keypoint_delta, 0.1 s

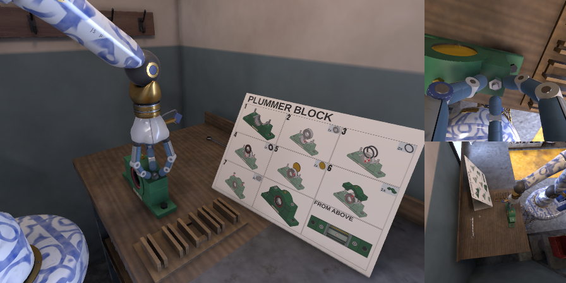R -146 331 521, 0 100 0, 36 0 -93, 26, tips 0 -21 147, 18 11 147, -18 11 146. Base. Camera 1292, 0 43 90, 100 -1 0

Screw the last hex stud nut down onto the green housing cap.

R500495500498499504502499496t500500500i501500500m499500500
